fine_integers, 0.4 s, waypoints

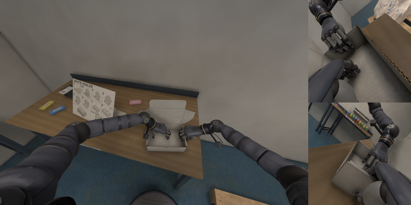R 472 -154 830, -3 34 -94, -7 94 35, 5, tips 15 37 123, 21 57 125, 4 58 124, -12 64 120, -27 63 109. L 483 -2 816, 1 0 -100, -7 100 0, 79, tips 16 2 124, 21 -95 124, 5 -89 123, -13 -94 122, -27 -95 107. Base. Head 6 43. Camera 129 8 1480, 72 7 -69, 10 -100 0
47210,-15367,83023,1141,-30784,-5483,502,1534,3734,12327,2075,5696,12451,423,5776,12428,-1195,6438,12034,-2739,6331,10889,48292,-191,81566,-1059,31316,43,7902,1552,184,12404,2075,-9530,12424,456,-8907,12347,-1271,-9376,12158,-2732,-9503,10700,0,0,0,994,7588

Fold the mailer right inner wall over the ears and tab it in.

47526,-15593,83310,1004,-30444,-6950,0,1740,6186,11286,2005,4525,12011,423,5346,12305,-1194,6305,12032,-2740,6256,10896,48068,450,79668,-1047,31438,802,7732,1531,12,12430,2144,-9252,12490,358,-9223,12566,-1265,-9362,12151,-2734,-9521,10702,2,0,0,995,7588
